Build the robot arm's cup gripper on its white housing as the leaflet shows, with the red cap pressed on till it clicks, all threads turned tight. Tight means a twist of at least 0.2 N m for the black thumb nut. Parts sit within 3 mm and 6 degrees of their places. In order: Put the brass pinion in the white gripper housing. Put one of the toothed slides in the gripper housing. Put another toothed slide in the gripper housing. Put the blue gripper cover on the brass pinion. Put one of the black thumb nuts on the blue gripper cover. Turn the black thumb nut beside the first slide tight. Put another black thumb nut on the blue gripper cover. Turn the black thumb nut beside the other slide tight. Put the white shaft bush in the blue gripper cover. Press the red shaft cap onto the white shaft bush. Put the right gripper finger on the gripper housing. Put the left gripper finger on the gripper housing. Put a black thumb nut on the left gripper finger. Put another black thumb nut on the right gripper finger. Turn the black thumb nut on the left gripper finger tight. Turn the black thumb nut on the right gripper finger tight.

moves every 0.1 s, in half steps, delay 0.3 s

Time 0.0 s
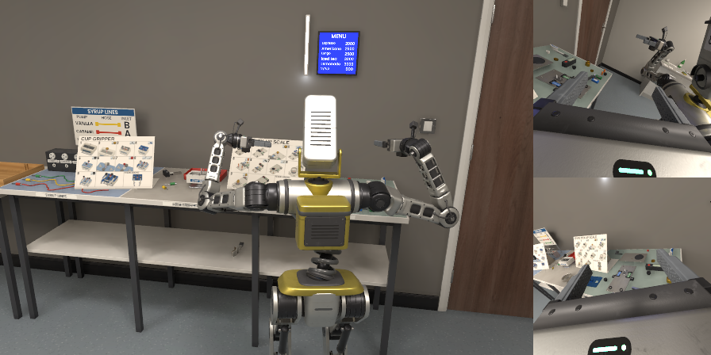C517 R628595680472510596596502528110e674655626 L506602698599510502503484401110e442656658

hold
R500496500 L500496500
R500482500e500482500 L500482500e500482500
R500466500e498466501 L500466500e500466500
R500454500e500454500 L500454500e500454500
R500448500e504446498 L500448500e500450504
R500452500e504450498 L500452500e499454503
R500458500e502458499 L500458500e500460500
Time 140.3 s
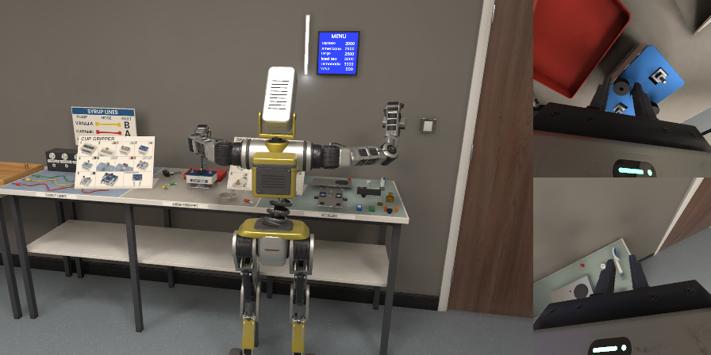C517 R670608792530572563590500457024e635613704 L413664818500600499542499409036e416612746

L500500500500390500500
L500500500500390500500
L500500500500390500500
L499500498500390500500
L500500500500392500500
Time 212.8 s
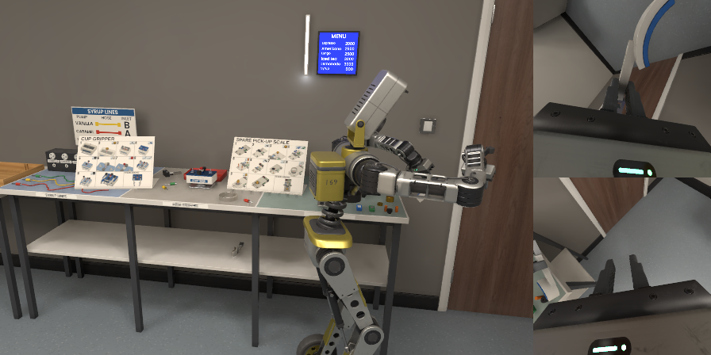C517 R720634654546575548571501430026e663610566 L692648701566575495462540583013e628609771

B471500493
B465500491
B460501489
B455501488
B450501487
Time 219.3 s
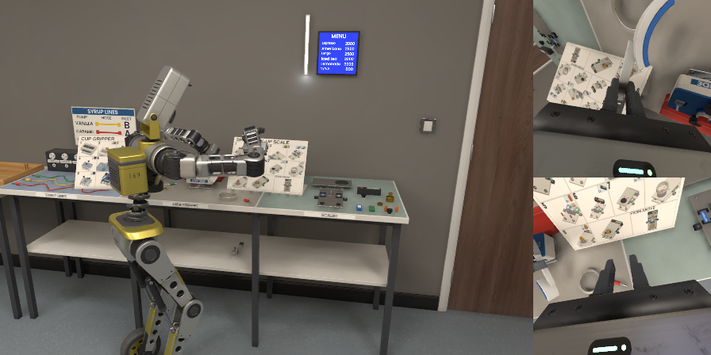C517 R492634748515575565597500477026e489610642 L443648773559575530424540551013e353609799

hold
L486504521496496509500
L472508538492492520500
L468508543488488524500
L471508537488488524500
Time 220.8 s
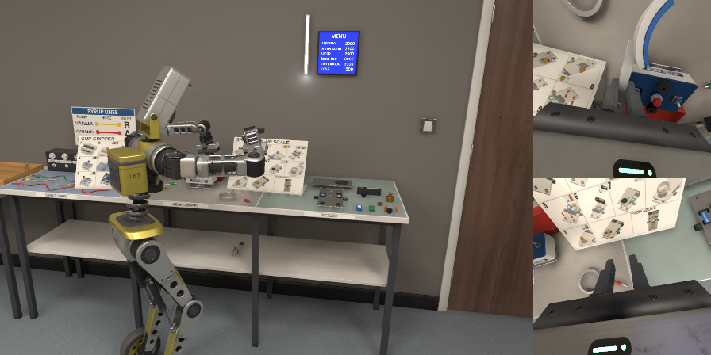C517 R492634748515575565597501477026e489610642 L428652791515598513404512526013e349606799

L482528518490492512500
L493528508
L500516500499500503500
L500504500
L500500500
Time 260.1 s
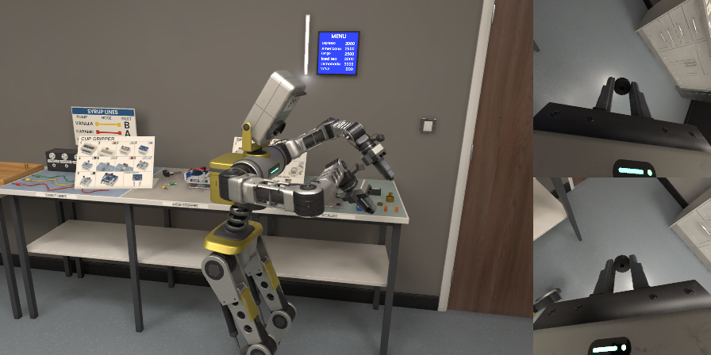C517 R596643606565575515562460433025e532607532 L619619632561574472518452414026e575588718

B441500500
B436500500
B433500501
B431500501
B431500501
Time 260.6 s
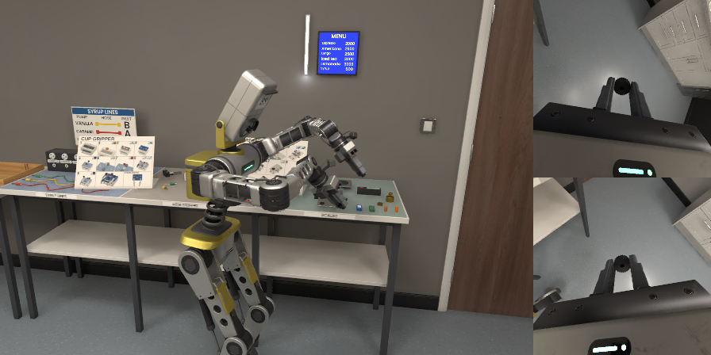C517 R569642617565575515562460433025e508607542 L592619643561574472518452414026e550588728

B432500501
B434500501
B437500500
B441500500
B447500501
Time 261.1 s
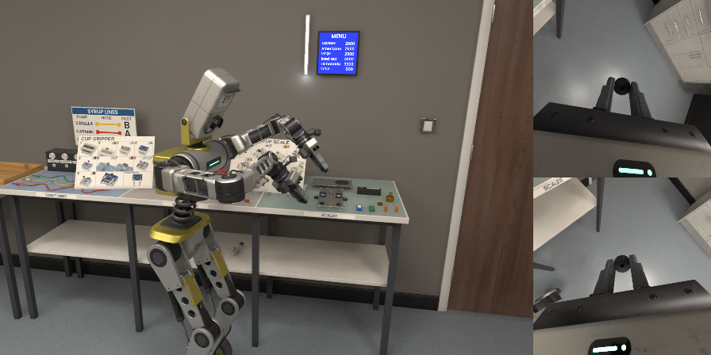C517 R535642631565574516563459433025e474607555 L558618657561574472519452414026e516588742

B455500501
B463500500
B471500500
B480500500
B489500500
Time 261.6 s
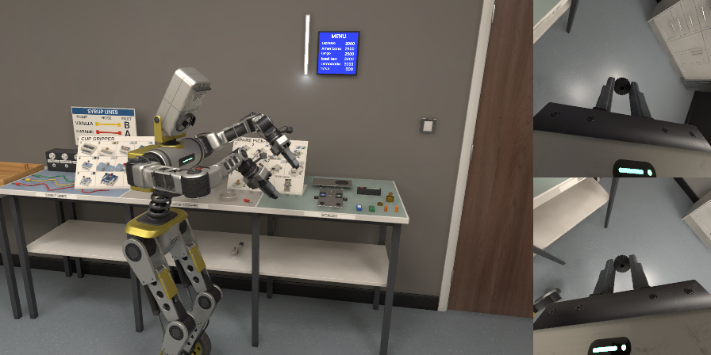C517 R508642642565574516563459434025e445607567 L531618668561574472519452414026e487588753

B497500502
B500500506
B501500511
B500500517
B499500524
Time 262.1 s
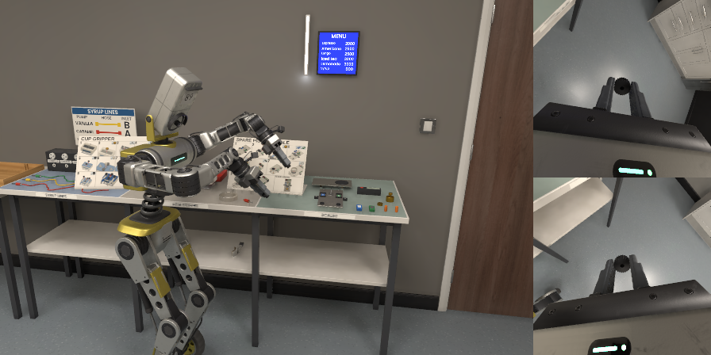C517 R501642645565574516563459434025e437607570 L524618671561574472519452414026e478588757

R501500502 B499500530
B500500536
B500500541
L501500502 B500500546
B500500551
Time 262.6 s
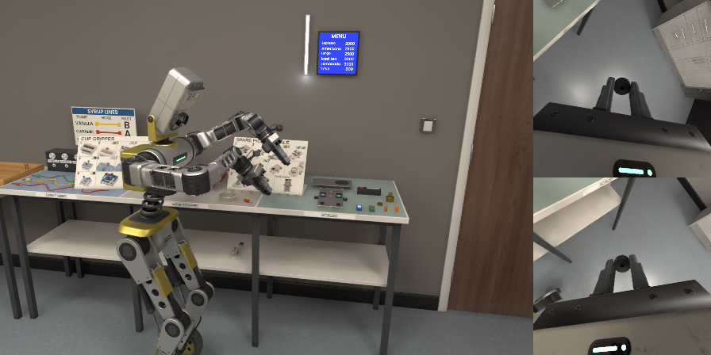C517 R503642655563575521568460439025e444607574 L524618683563574478526452416026e472588763

R499500503 B500500556
B500500561
B500500565
B500500569
L498500501 B500500572
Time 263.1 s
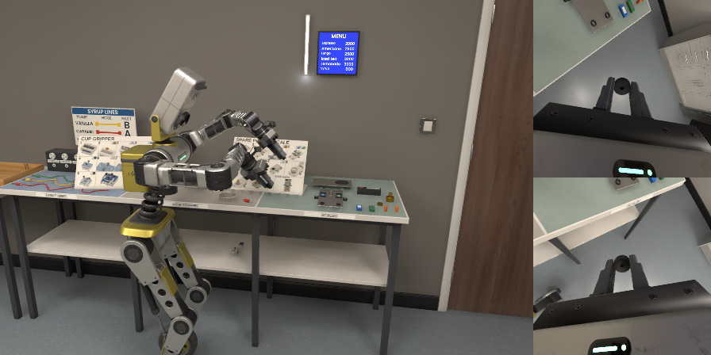C517 R504642678558575533579460453025e461607587 L519618709566574490542452423026e454588777

B500500575
B500500578
B500500581
B500500583
B500500584
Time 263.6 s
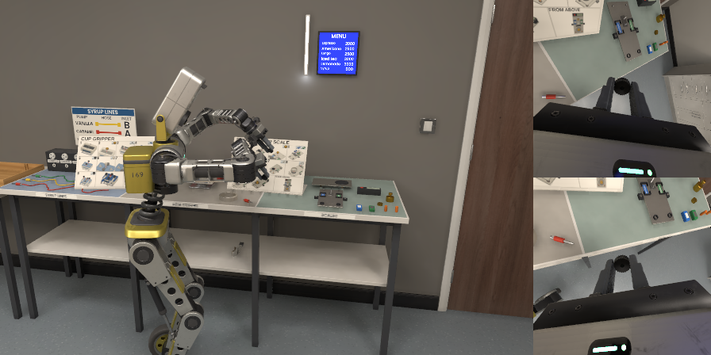C517 R498642709547575547588460476025e481607609 L504618743567574508561452437026e424588791

B500500585
B500500586
B500500586
B500500585
L500500500 B500500585
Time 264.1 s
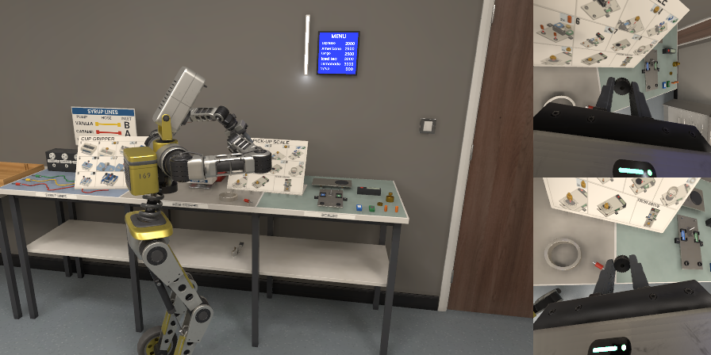C517 R481642742530575559591460505025e495607641 L476618776561574528578452459026e385588797

B500500584
B500500582
B500500580
B500500578
B500500575
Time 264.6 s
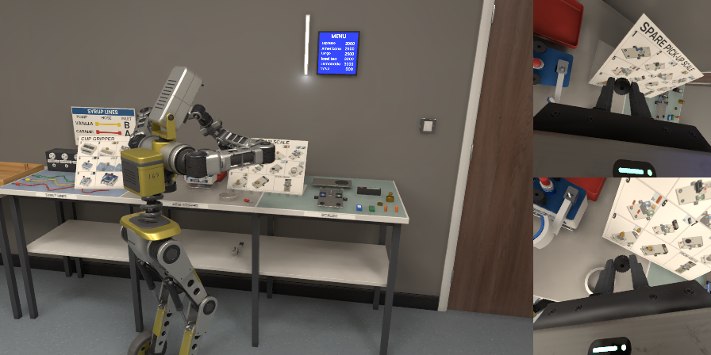C517 R454642769510575566585460533025e499607678 L438619799549574546587452485026e345588790

B500500572
B500500568
B500500564
B500500560
B500500555
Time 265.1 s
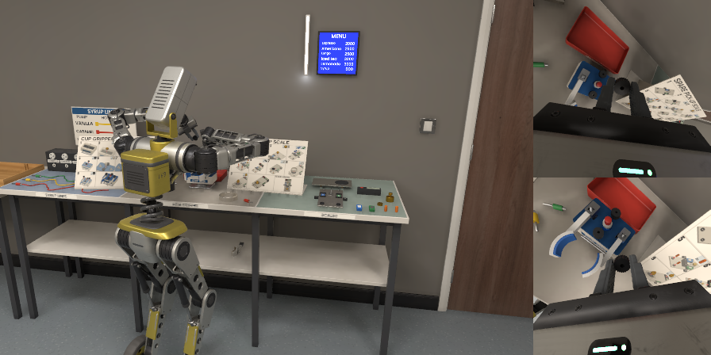C517 R424642784491575566572460556025e493607710 L400619809534574558587452510026e313588774

B500500550
B500500545
L503500501 B500500540
B500500535
R503500501 B500500529
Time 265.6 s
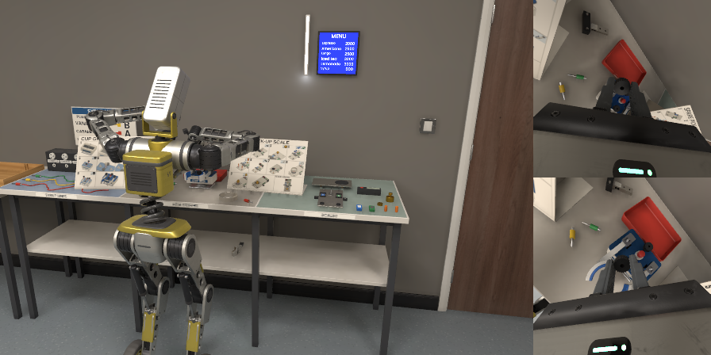C517 R400642789477575563559459570025e482607732 L371618809521574564583452528026e293588755

B500500523
B500500516
R502500499 L502500499 B500500510
B500500505
hold
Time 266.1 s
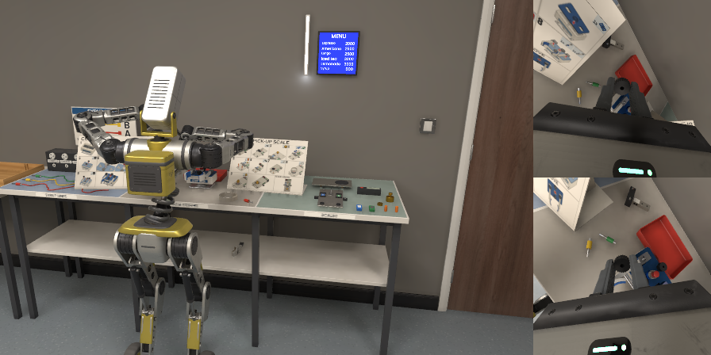C517 R386642790470575560551459576025e474607744 L356618806513574566579452538026e283588743

hold
R525484501500506500500 L524520504492486502500
R552468501499512503500 L549540509482470504500
R573458503497518504500 L563550509475458504500
R582454503497524504500 L559550506471450501500
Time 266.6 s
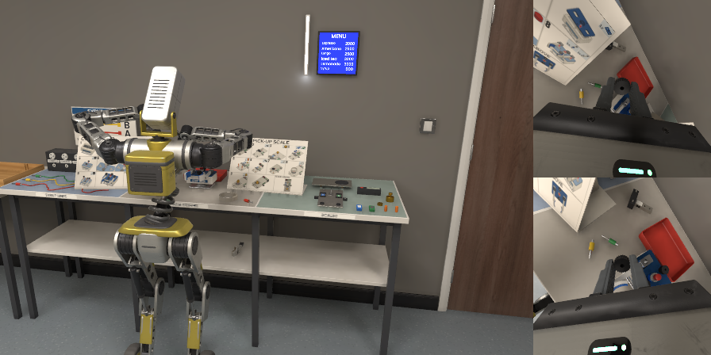C517 R385642790470575559550460577025e473607745 L355619806512575566578452540026e282588741

R581450502498528505500 L554546504470448497500
R582450503498530505500 L553544503470448495500
R582450503498530505500 L553542503471448492500
R582450503498528505500 L553540503472450489500
R575456503499522503500 L555538502474450484500
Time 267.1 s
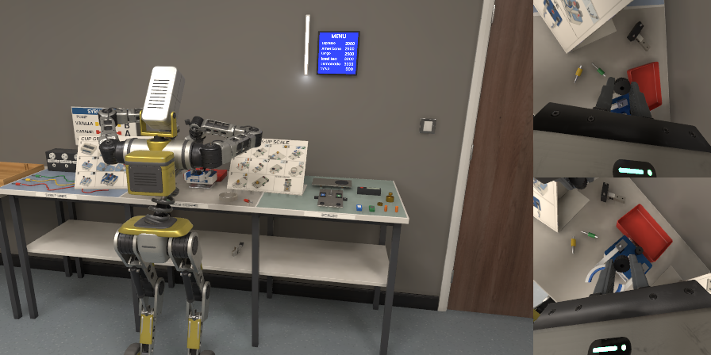C517 R406630791479574563566463565025e484602738 L370632808488589544553468579026e307585756

R564462502499516503500e526484471 L557540503475448481500
R537478502e515488481 L561544505479448479500
R512492501500502500500e505494493 L564546508480450479500
L560546508486458480500
L548544507491468482500
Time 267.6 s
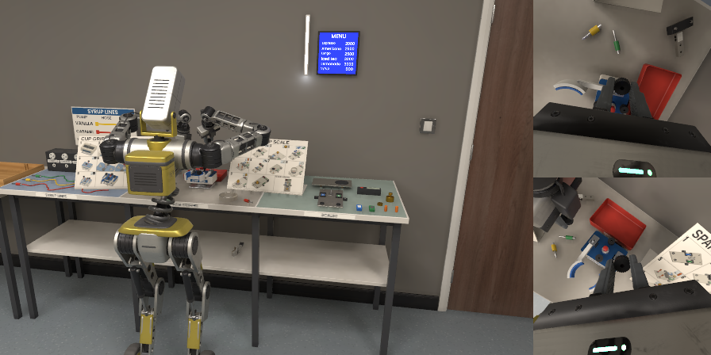C517 R425618792489575566580467551025e494598730 L385643809487598513505488599026e329591763

L529542504495480489500
L512536501497490495500
L503520501
hold
hold
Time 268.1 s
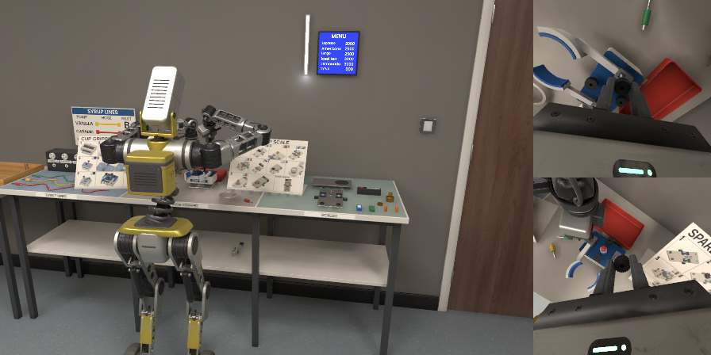C517 R425618792490575566580466550025e495597729 L397655811499600500474500596026e342601765

hold
hold
L498500501
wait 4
L499502498
L499504498
L500506500
L500508500
L500510500
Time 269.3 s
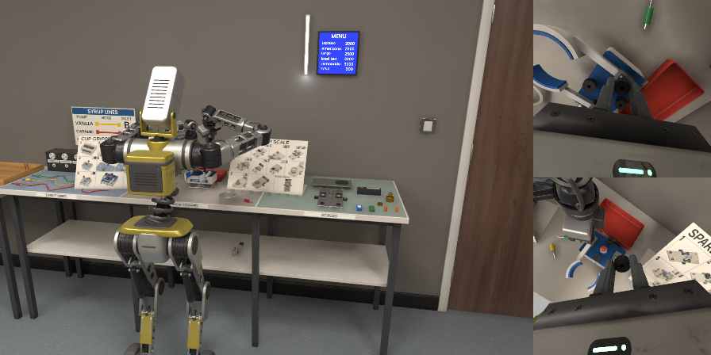C517 R425618792490575566579466551025e495597729 L397657811500600500473500596026e342602765

L500510500
L500510500
hold
hold
L500500500
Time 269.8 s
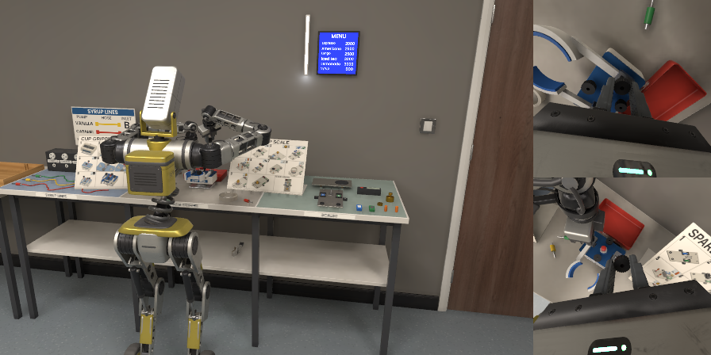C517 R425618792490575566579466551025e495597729 L397659811500600500473500596026e341603765

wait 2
L500502500
L500504500
L500504500
L500504500
L500504500
hold
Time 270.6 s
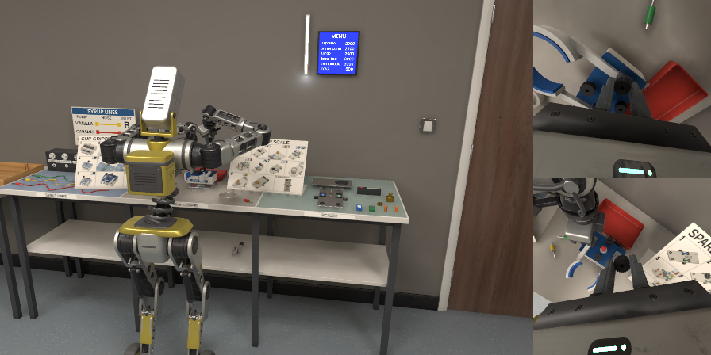C517 R425618792490575566579466551025e495597729 L397660811500600500473500596026e341604765

L500502500
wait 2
L500502500500546500500
L500502500500590500500
L500502500500608500500
L500502500500608500500
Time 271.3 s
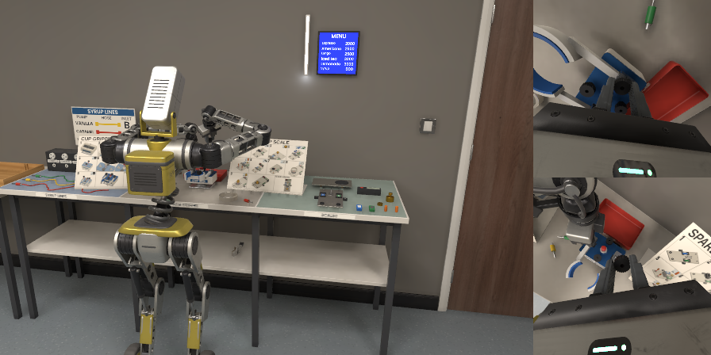C517 R425618792490575566579466550025e495597729 L397661811500600500473500596026e341604765

L500502500498608501500
L500502500498610501500
L499502498500610500500
L499502498500608500500
L499502498498608501500
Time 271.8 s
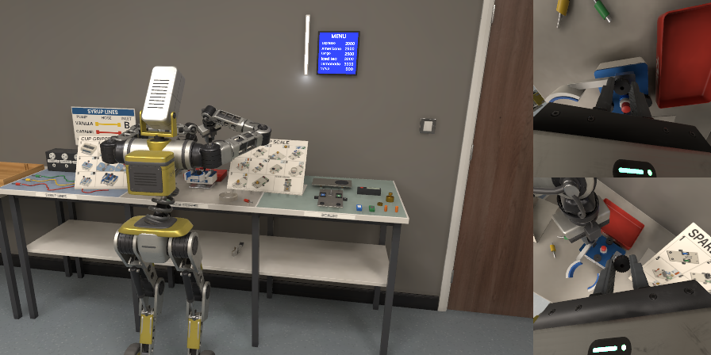C517 R425618792490575566579466551025e495597729 L397661811500600500561500579026e341605765

L500502500498610501500
L500502500499610503500
L498502501499608503500
L497502499498608501500
L497502499501610502500
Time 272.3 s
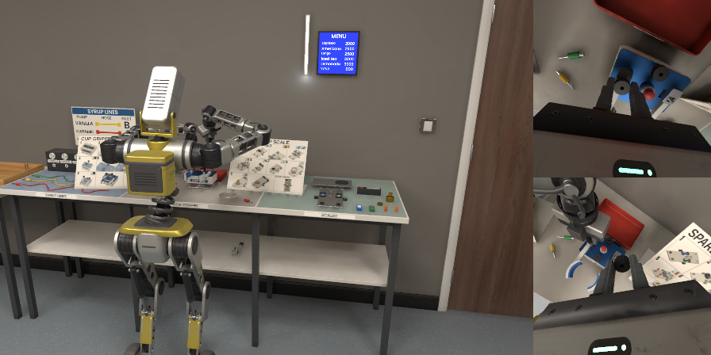C517 R425618792490575566580466551025e495597729 L397661811500600500599500489026e341606765

L498502501501610502500
L498502501499608503500
L498502501499608503500
L498502501501608502500
L498502501501610502500
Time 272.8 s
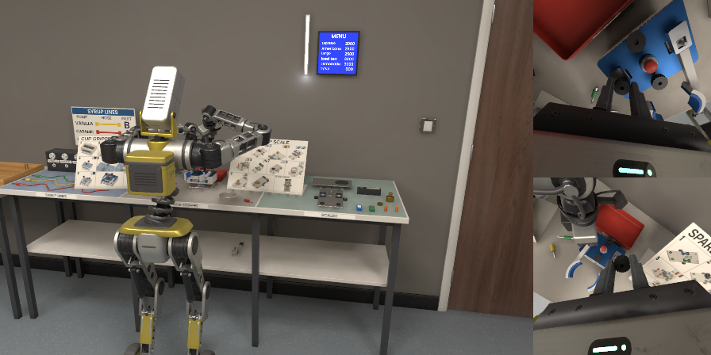C517 R425618792490575566579466551025e495597729 L398661811500600500543500410026e341606765

L498502501501610502500
L498502501501608502500
L498502501501608502500
L499502503500610500500
L499502503500610500500
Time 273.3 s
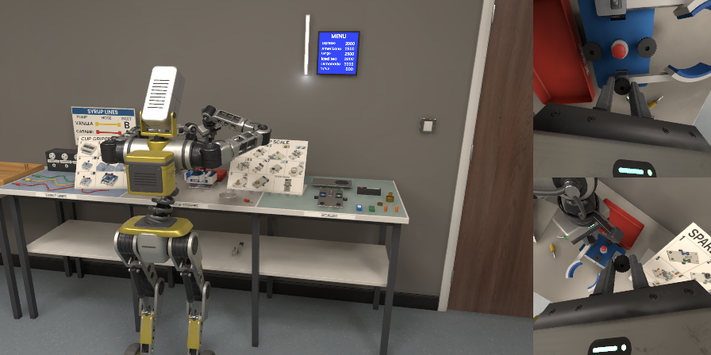C517 R425618792490575566580466551025e495597729 L398661810500600500446500416026e341607765

L499500503501608502500
L499500503501608502500
L499500503500608500500
L498500501500602500510
L498500501500564500500
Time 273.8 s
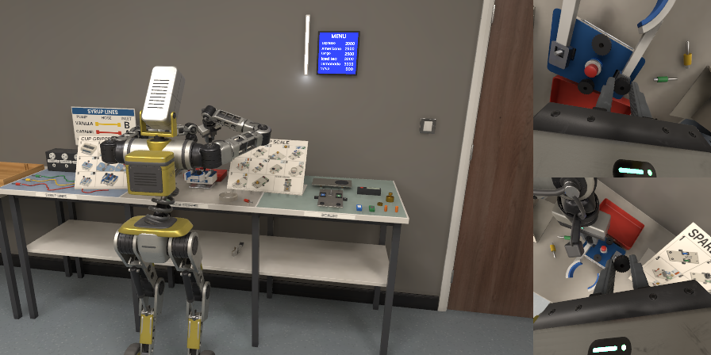C517 R425618792490575566579466550025e495597729 L397661810500600500400500501026e341607765

L500500500500524500500
hold
L502500499501492502500
L502500499500454500500
L500500500500414500500
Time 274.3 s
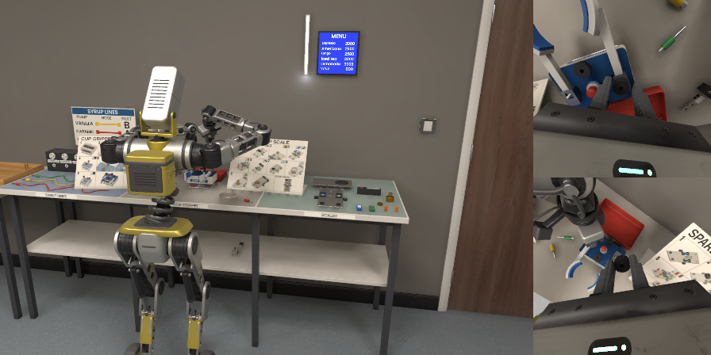C517 R425618792490575566579466551025e495597729 L397661811500600500424500565036e341607766

L498500501500394500500
L500500500500390500500
L500500500502390499500
L500500500502390499500
L500500500500390500500
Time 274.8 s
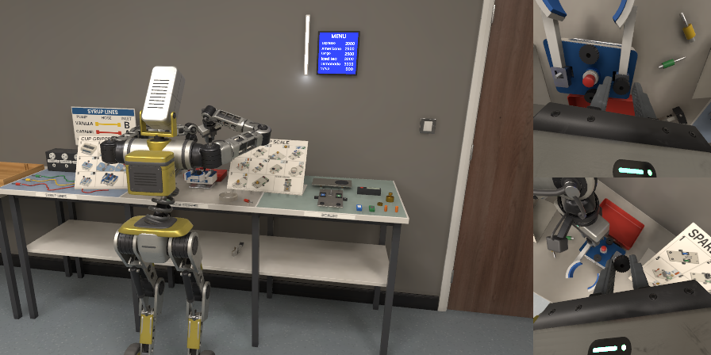C517 R425618792490575566579466551025e495597729 L397661811499600500402499517036e341607765

L500500500500390500500
L500500500500390500500
L500500500502390499500
L500500500502390499500
L500500500500392500500e502490499
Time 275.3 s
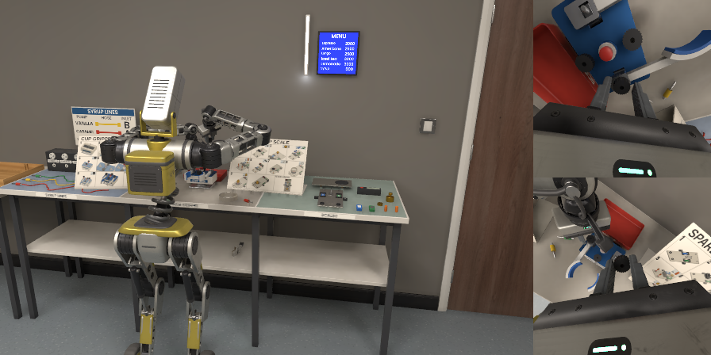C517 R425618792490575566580466551025e495597729 L397661811499600500434500425036e341607765

L500500500500392500500
L500500500500390500500
L500500500500390500500
L500500500500390500500
L500500500502390499500
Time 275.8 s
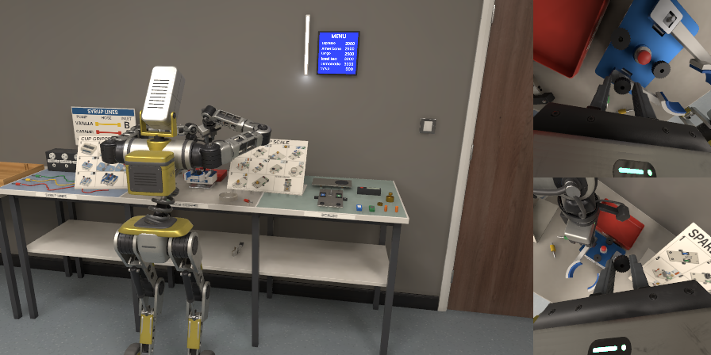C517 R425618792490575566580466551025e495597729 L397661811499600500529500404036e341606765

L500500500502390499500
L500500500500390500500
L500500500500390500500
L500500500500390500500
L500500500500392500500
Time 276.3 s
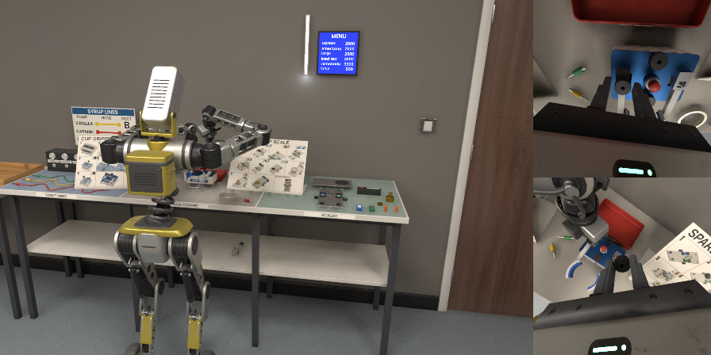C517 R425618792490575566579466551025e495597729 L397661811500600500597500476036e341605765

L500500500500392500500
L500500500500390500500
L500500500500390500500
L500500500500390500500
L500500500500390500500
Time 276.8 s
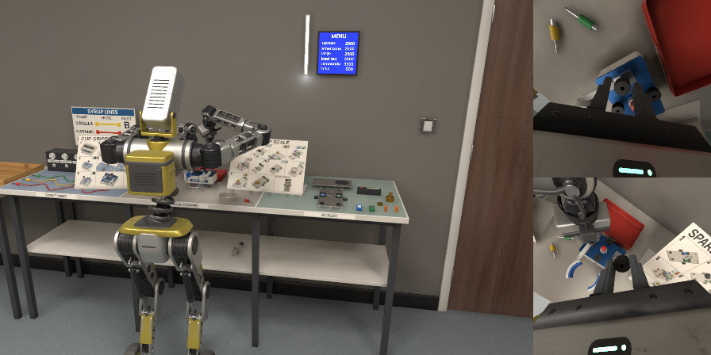C517 R425618792490575566579466551025e495597729 L397661811500600500572500570036e341605765

L500500500500398500500
L500500500500436500500
L500500500500476500500
hold
L500500500500500500464
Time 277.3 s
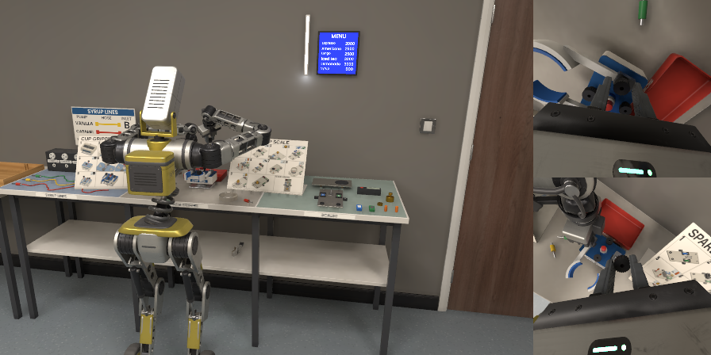C517 R425618792490575566579466551025e495597729 L397661811500600500479500598036e341604765

hold
hold
hold
hold
hold
